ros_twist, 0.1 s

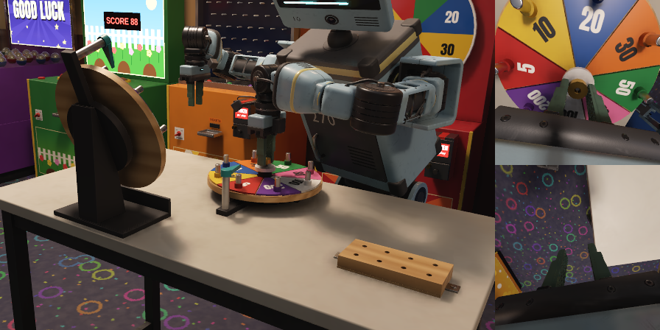R 301 -445 1005, 0 0 -100, 94 33 0, 34. L 413 19 933, 0 0 -100, -97 -26 0, 29. Base. Camera 1312 956 1304, -64 -71 -29, -75 66 3

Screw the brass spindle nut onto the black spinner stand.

right_twist: {linear: {x: 0.000, y: 0.000, z: 0.000}, angular: {x: 0.00, y: 0.00, z: 0.00}}
right_gripper: {position: 0.034}
left_twist: {linear: {x: -0.004, y: 0.001, z: -0.001}, angular: {x: -0.01, y: 0.05, z: -0.05}}
left_gripper: {position: 0.000}
cmd_vel: {linear: {x: 0.000, y: 0.000}, angular: {z: 0.00}}
